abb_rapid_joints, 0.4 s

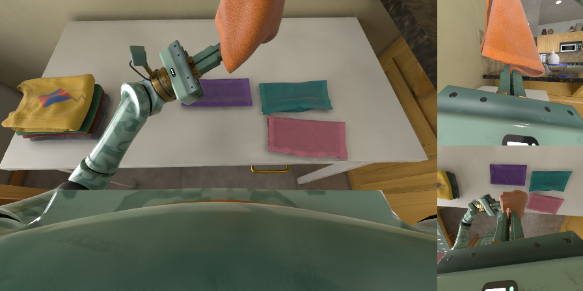R joints 149 10 -106 59 -91 131 -13, 486 -57 1301, 5 9 -99, 29 -95 -7, 6. L joints 22 22 -31 121 122 -32 -80, 433 -10 1063, 28 -88 37, -89 -39 -24, 3. Torso joints 283. Base. Head 0 69. Camera 144 0 1291, 36 0 -93, 0 -100 0
T_ROB_R: MoveAbsJ [148.7,9.8,-105.7,59.2,-91.4,130.7,-13.4], vmax, fine, tool0;
T_ROB_R: g_MoveTo 5.7;
T_ROB_L: MoveAbsJ [21.7,21.9,-30.9,120.6,122.3,-32.0,-80.1], vmax, fine, tool0;
T_ROB_L: g_MoveTo 2.8;
Set_torso [282.7];
Set_base [0.0,0.0,0.0];
Set_head [0.1,68.8];

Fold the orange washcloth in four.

T_ROB_R: MoveAbsJ [147.0,14.8,-104.6,67.6,-91.0,127.4,-21.4], vmax, fine, tool0;
T_ROB_R: g_MoveTo 4.6;
T_ROB_L: MoveAbsJ [46.8,45.9,-50.8,128.9,96.8,-16.6,-41.8], vmax, fine, tool0;
T_ROB_L: g_MoveTo 0.3;
